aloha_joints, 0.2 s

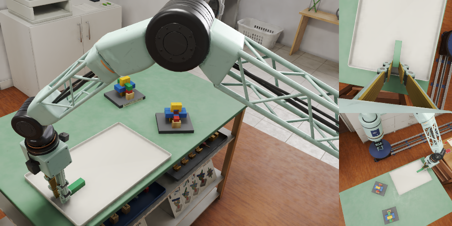R joints -26 63 72 -10 49 -61, 901 380 33, 1 -14 -99, -100 -7 0, 24. Torso joints 164. Camera 215 751 890, 49 -66 -57, -76 -64 9
[-0.457, 1.100, 1.249, -0.171, 0.850, -1.070, 0.13, 0.164]

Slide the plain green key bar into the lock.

[-0.457, 1.100, 1.249, -0.171, 0.849, -1.070, 0.08, 0.164]
